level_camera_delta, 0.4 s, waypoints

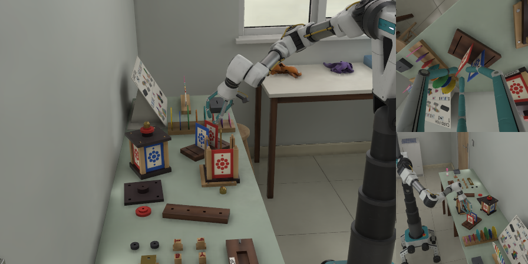R 48 720 1789, -33 86 38, -80 -5 -59, 23, tips 0 -18 199, 16 9 200, -15 9 200. Base. Camera 872, -1 40 92, 100 3 0

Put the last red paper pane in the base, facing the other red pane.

R487532514499499500501t500500500i500500500m500500500 B500500500
